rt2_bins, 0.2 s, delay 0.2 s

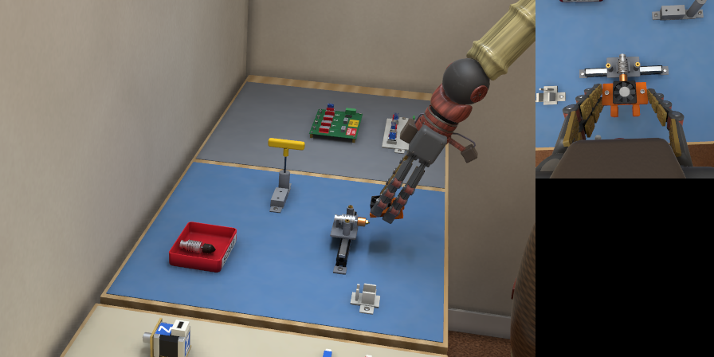R 443 225 104, 40 9 -91, 24 -97 1, 79. Camera 54 1682 844, 36 -83 -43, -91 -42 4

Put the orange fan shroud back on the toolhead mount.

0 146 132 122 131 112 129 113
